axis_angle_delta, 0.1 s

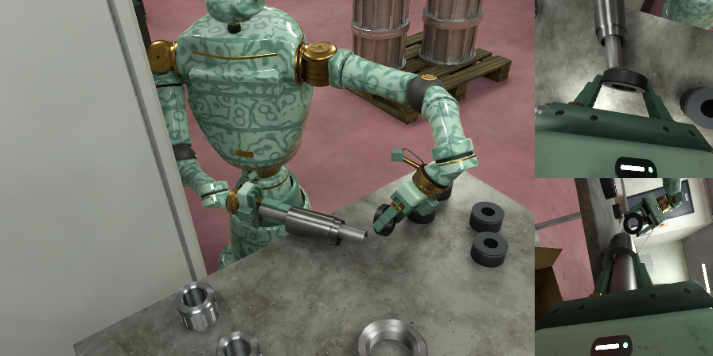R 492 234 39, 19 98 -1, 0 1 100, 32. L 512 479 81, 10 -54 -84, -81 44 -38, 71. Camera 1300 509 838, -73 -28 -62, -28 95 -10

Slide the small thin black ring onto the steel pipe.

right position: -0.2 -0.1 0.5; rotation: 0.96 -0.26 -0.01 1.7; gripper: 0.0
left position: 1.1 0.0 -0.4; rotation: -0.46 0.68 0.57 8.8; gripper: 6.1
